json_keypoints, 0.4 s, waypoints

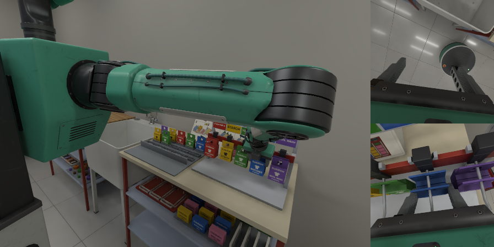R 487 -658 127, 56 -14 -82, -25 -97 -1, 62. L 400 501 376, 0 0 -100, 0 -100 0, 110. Base. Camera -276 -592 481, 89 35 -28, 38 -92 6
{"right": {"points": [419.9, -641.6, 224.7, 497.5, -618.4, 127.2, 476.7, -697.2, 126.0]}, "left": {"points": [400.6, 501.2, 495.8, 400.3, 435.9, 375.9, 400.4, 565.9, 375.6]}, "base": [0.0, 0.0, 0.000]}

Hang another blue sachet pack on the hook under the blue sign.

{"right": {"points": [420.2, -641.4, 224.6, 498.8, -614.6, 127.2, 476.2, -700.7, 125.9]}, "left": {"points": [400.8, 501.4, 495.7, 400.5, 436.0, 375.9, 400.5, 565.9, 375.4]}}
